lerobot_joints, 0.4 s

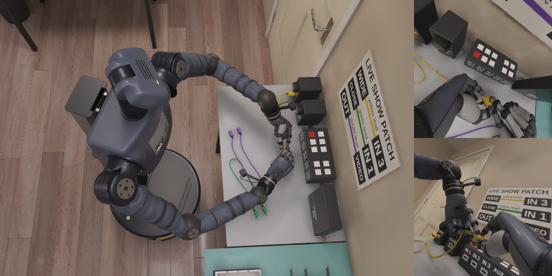R joints 42 5 -64 58 -8 31 58, 574 188 933, 21 87 -44, 29 37 88, 0, tips 15 36 124, 16 58 125, 7 45 63, -10 43 56, -22 42 51. L joints 19 41 -20 110 44 -70 110, 564 210 933, 32 -79 -52, -52 -61 60, 18, tips 15 -24 124, 15 -70 125, 6 -43 74, -10 -40 66, -21 -39 59. Torso joints 735. Base. Camera 388 -413 2322, -9 37 -93, 95 31 3
{"right_j1.pos": 42.4, "right_j2.pos": 4.9, "right_j3.pos": -63.9, "right_j4.pos": 57.9, "right_j5.pos": -7.8, "right_j6.pos": 31.2, "right_j7.pos": 58.3, "right_grip.pos": 0, "right_thumb_x.pos": 15.2, "right_thumb_y.pos": 36.2, "right_thumb_z.pos": 123.8, "right_index_x.pos": 15.9, "right_index_y.pos": 57.8, "right_index_z.pos": 124.9, "right_middle_x.pos": 6.7, "right_middle_y.pos": 44.9, "right_middle_z.pos": 63.1, "right_ring_x.pos": -10.3, "right_ring_y.pos": 43.0, "right_ring_z.pos": 55.7, "right_little_x.pos": -22.2, "right_little_y.pos": 42.2, "right_little_z.pos": 50.6, "left_j1.pos": 18.5, "left_j2.pos": 41.0, "left_j3.pos": -20.2, "left_j4.pos": 110.0, "left_j5.pos": 43.9, "left_j6.pos": -70.0, "left_j7.pos": 110.2, "left_grip.pos": 19, "left_thumb_x.pos": 15.0, "left_thumb_y.pos": -23.5, "left_thumb_z.pos": 124.3, "left_index_x.pos": 15.0, "left_index_y.pos": -70.0, "left_index_z.pos": 125.4, "left_middle_x.pos": 6.1, "left_middle_y.pos": -43.3, "left_middle_z.pos": 74.0, "left_ring_x.pos": -10.0, "left_ring_y.pos": -40.1, "left_ring_z.pos": 66.2, "left_little_x.pos": -21.5, "left_little_y.pos": -39.3, "left_little_z.pos": 59.4, "t1.pos": 734.6, "forward.pos": 0.0, "left.pos": 0.0, "turn_left.pos": 0.0}

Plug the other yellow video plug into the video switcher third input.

{"right_j1.pos": 42.4, "right_j2.pos": 4.8, "right_j3.pos": -63.9, "right_j4.pos": 57.9, "right_j5.pos": -7.8, "right_j6.pos": 31.2, "right_j7.pos": 58.3, "right_grip.pos": 0, "right_thumb_x.pos": 18.1, "right_thumb_y.pos": 51.9, "right_thumb_z.pos": 117.9, "right_index_x.pos": 18.6, "right_index_y.pos": 43.1, "right_index_z.pos": 119.0, "right_middle_x.pos": 6.7, "right_middle_y.pos": 44.9, "right_middle_z.pos": 63.0, "right_ring_x.pos": -10.7, "right_ring_y.pos": 42.6, "right_ring_z.pos": 55.6, "right_little_x.pos": -21.8, "right_little_y.pos": 42.2, "right_little_z.pos": 50.5, "left_j1.pos": 18.5, "left_j2.pos": 40.8, "left_j3.pos": -20.3, "left_j4.pos": 110.0, "left_j5.pos": 43.6, "left_j6.pos": -69.8, "left_j7.pos": 110.3, "left_grip.pos": 19, "left_thumb_x.pos": 14.9, "left_thumb_y.pos": -24.0, "left_thumb_z.pos": 124.3, "left_index_x.pos": 14.8, "left_index_y.pos": -69.7, "left_index_z.pos": 125.3, "left_middle_x.pos": 6.0, "left_middle_y.pos": -43.4, "left_middle_z.pos": 74.3, "left_ring_x.pos": -10.0, "left_ring_y.pos": -40.0, "left_ring_z.pos": 66.2, "left_little_x.pos": -20.7, "left_little_y.pos": -39.5, "left_little_z.pos": 59.4, "t1.pos": 734.6, "forward.pos": 0.0, "left.pos": 0.0, "turn_left.pos": 0.0}
